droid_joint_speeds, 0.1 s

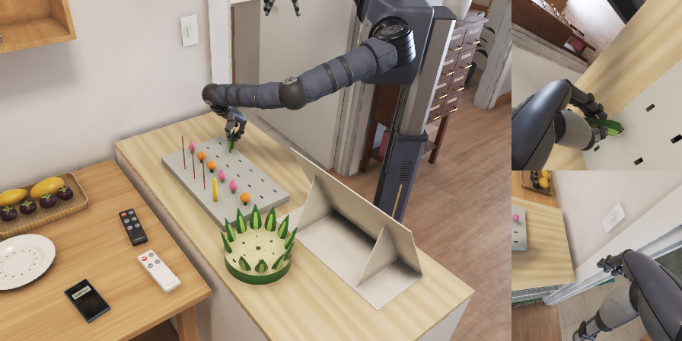R joints 145 56 -112 136 92 -78 78, 402 -181 455, 0 0 -100, 100 0 0, 96, tips 15 -12 123, 21 106 124, 4 106 125, -13 107 122, -28 104 102. L joints 70 25 -88 56 111 -80 -123, 564 138 93, 19 -7 -98, 81 58 11, 6, tips 15 -35 125, 24 -56 126, 6 -57 126, -10 -41 61, -21 -39 56. Torso joints 821. Base. Camera 412 1485 959, 4 -80 -60, -100 -6 2

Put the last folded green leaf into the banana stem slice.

[0.00, 0.00, 0.00, 0.00, 0.00, 0.00, 0.00, 0.00, 0.000, 0.000, 0.000, 0.000, 0.000, 0.000, 0.000, 0.000, 0.000, 0.000, 0.000, 0.000, 0.000, 0.000, 0.000, 0.03, 0.02, 0.02, 0.07, 0.00, -0.02, 0.06, 1.00, 0.000, 0.000, 0.000, 0.000, 0.000, 0.000, 0.000, 0.000, 0.000, 0.000, 0.000, 0.000, 0.000, 0.000, 0.000, 0.000, 0.000, 0.000, 0.00]
